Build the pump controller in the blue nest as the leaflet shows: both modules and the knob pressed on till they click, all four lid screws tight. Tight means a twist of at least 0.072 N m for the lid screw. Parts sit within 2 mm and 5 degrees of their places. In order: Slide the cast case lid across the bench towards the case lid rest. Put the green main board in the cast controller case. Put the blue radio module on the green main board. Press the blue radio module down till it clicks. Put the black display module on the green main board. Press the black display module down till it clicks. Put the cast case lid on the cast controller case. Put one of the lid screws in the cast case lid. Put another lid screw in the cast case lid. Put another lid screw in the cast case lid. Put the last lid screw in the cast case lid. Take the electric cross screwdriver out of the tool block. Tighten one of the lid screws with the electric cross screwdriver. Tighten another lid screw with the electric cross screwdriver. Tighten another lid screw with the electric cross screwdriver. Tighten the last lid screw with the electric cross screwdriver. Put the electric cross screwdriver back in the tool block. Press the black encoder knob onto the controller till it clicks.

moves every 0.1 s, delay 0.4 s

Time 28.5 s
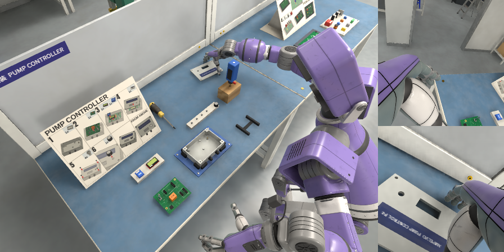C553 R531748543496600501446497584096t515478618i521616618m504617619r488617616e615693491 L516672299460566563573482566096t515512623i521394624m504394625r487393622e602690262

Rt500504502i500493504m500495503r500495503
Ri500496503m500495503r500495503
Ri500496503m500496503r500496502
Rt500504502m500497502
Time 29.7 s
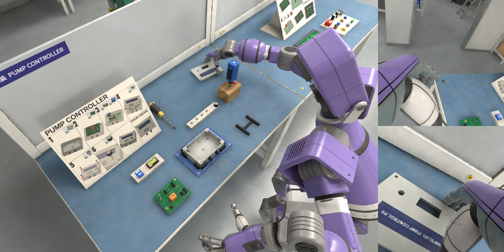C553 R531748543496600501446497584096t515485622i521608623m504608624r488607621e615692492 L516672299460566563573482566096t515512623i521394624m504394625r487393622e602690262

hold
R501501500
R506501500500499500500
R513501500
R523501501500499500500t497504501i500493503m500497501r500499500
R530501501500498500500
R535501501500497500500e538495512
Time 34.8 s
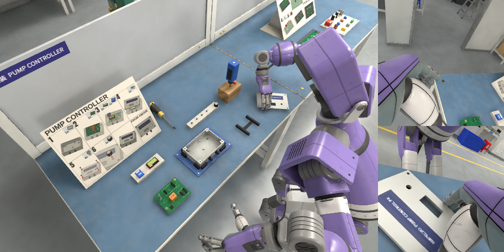C553 R596748476503600497523496403096t515482621i521609623m504607624r488609620e655688499 L516672299460566563573482566096t515512623i521394624m504394625r487393622e602690262

R502502495500484500500t498510503i501493503
R501502496500488500500t498509502
R501501498500492500500t498505502i500493503
Rt499502500i500497501
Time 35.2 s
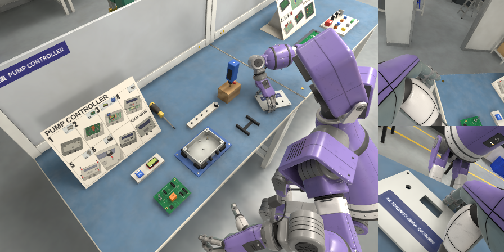C553 R597748473504600499556497417096t515482620i521609623m504607624r488609620e648690499 L516672299460566563573482566096t515512623i521394624m504394625r487393622e602690262

Rt500499500i501500500m500501500r500501500
R499502500501499500500t500499499i501502499m500502499r500502499
Rt499499499i501502498r500503498
Rt499499498i501503498m500503498r500503498
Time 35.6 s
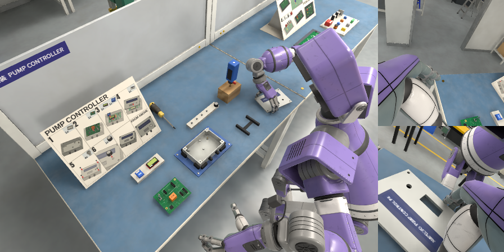C553 R598748471504600499567497426096t516483621i520610622m504607624r488608620e646690499 L516672299460566563573482566096t515512623i521394624m504394625r487393622e602690262

Rt499496497i501506495m500506496r500506496
Rt501492495i501511492m500509494r500508495
R500500500t497495497i501510492r500507496
Rt500498498i500503497m500505497
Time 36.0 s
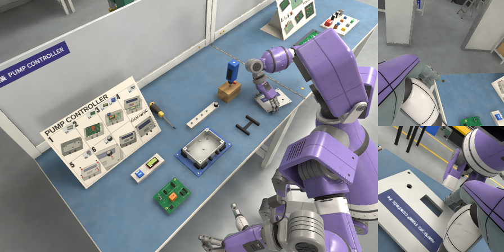C553 R598748471505600500568497426096t516481620i520611622m504609623r488610619e646690499 L516672299460566563573482566096t515512623i521394624m504394625r487393622e602690262

R500499500i500498501m500502499r500502499
R500494500t501500500
R500488500
R500481500
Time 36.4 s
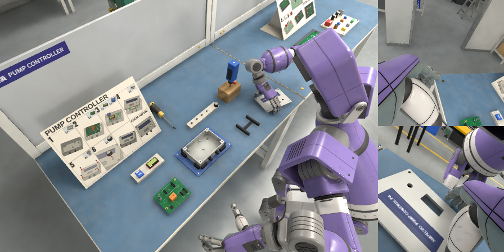C553 R598748471504600500568497427096t514474615i522622614m504618618r488619614e646690499 L516672299460566563573482566096t515512623i521394624m504394625r487393622e602690262

R500478500
R500481500
R500486500
R500493500
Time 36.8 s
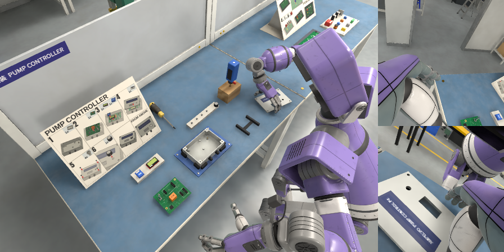C553 R598744471504600500568497427096t515475615i521619616m504619617r488620614e646689499 L516672299460566563573482566096t515512623i521394624m504394625r487393622e602690262

hold
R500500500
hold
hold
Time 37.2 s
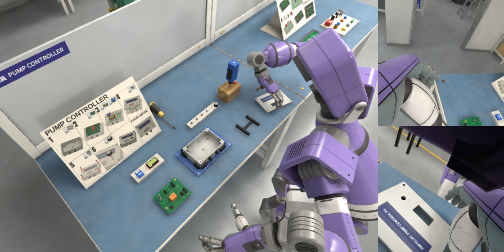C553 R598737471504600500568497427096t515475615i521619616m504619617r488620614e647687499 L516672299460566563573482566096t515512623i521394624m504394625r487393622e602690262

R500496500e500500499 L500496500e498499500
R500490500e501500498 L501490500e495495500
R499484500e501498497 L501484499e493491500
R499478500500500501500e500495496 L500478499500500500500e490487499
R500474500e500491496 L500474500e488484499
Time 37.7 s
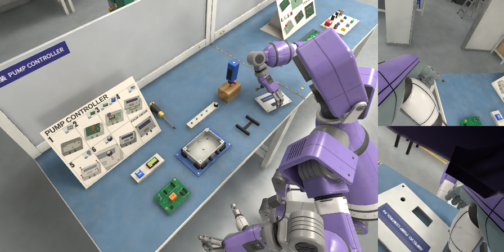C553 R598736471504600500568497427096t515475615i521619616m504619617r488620614e647687499 L516671299460566563573482566096t515512623i521394624m504394625r487393622e601690262

R500476500e500489496 L500476500e490484499
R500477500e499486496 L500477500500500501500e492483500
R500478500e499482497 L500478500e494483500
R500476500e500479498 L500476500e493482500
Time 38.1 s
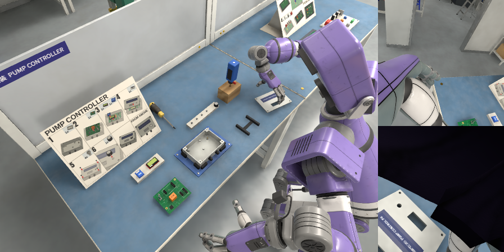C553 R598727471503600500568498427096t515475615i521619616m504619617r488620614e647685498 L517662298459566563573482566096t515512623i521394624m504394625r487393622e597685262

R500478500e500478498 L500478500e492482500
R500480500e500478498 L500480500e494484500
R500481500501500500500e501478497 L500481500e495484500
R500479500e501477497 L500480500e494483500
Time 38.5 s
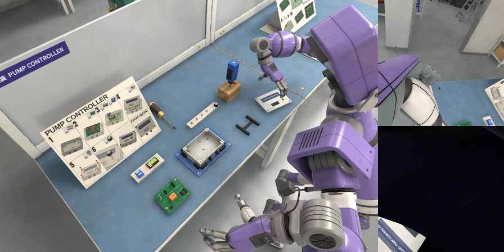C553 R598716471503600500568498427096t515475615i521619616m504619617r488620614e647677496 L517651298459566563573483566096t515512623i521394624m504394625r487393622e593677262

R500479500e501477497 L500480500e493484500
R500483500e501479496 L500482500e492486501
R500486500499500500500e501479495 L500485501500500499500e493487502
R500493500499500499500e501483495 L499491501e495491502
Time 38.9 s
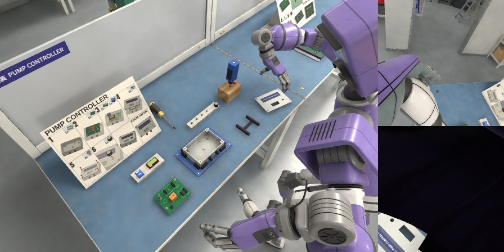C553 R597707471503600501568499427096t515475615i521619616m504619617r488620614e647667495 L517642298459566563573483566096t515512623i521394624m504394625r487393622e591669262

R501499500 L498498501e495498503
Le494502503
hold
L501498500500500500500
